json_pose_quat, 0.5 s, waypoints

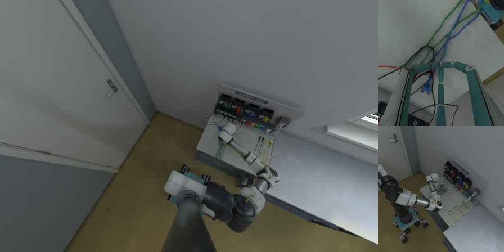R 503 -90 812, 6 2 -100, -19 98 1, 3, tips 0 -8 200, 7 4 200, -7 4 200. Base. Camera 37 18 1942, 38 18 -91, 41 -91 0
{"arm": {"position": [0.503, -0.090, 0.812], "rotation": [0.033, -0.094, 0.995, 0.006], "gripper": 0.003, "thumb": [0.000, -0.008, 0.200], "index": [0.007, 0.004, 0.200], "middle": [-0.007, 0.004, 0.200]}, "base": [0.000, 0.000, 0.000]}

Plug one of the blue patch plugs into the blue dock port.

{"arm": {"position": [0.505, -0.090, 0.798], "rotation": [0.034, -0.091, 0.995, 0.006], "gripper": 0.004, "index": [0.006, 0.004, 0.200]}}
